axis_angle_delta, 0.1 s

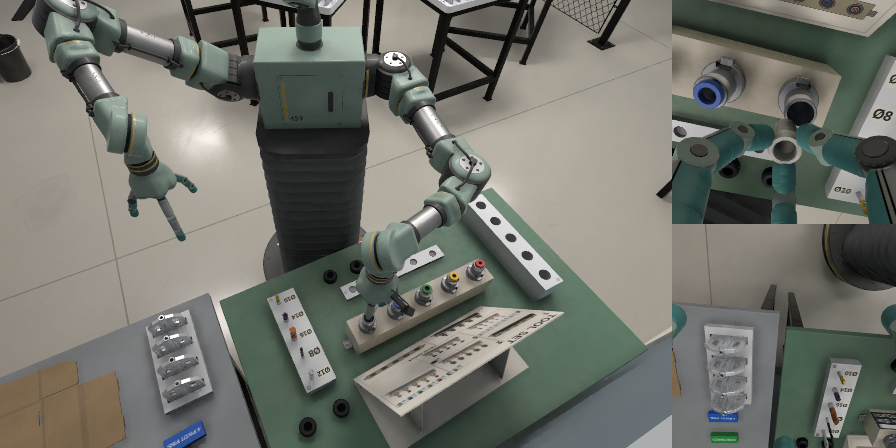R 398 -337 317, 0 0 -100, 0 100 0, 142, tips 0 -82 147, 71 41 147, -71 41 147. L 581 140 179, -1 0 -100, 93 -37 -1, 19, tips 0 18 147, 15 -8 147, -16 -9 146. Base. Camera 980 32 1044, -59 2 -80, 3 100 1

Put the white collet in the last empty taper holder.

right position: 0.0 0.0 0.0; rotation: -0.23 -0.97 -0.08 0.1
left position: 1.3 -0.9 -0.1; rotation: -0.12 -0.99 -0.07 0.5; gripper: 0.4; thumb: 0.0 -0.9 -0.4; index: -1.1 0.8 -0.6; middle: 0.9 0.6 -0.5
base: 0.0 0.0 0.0
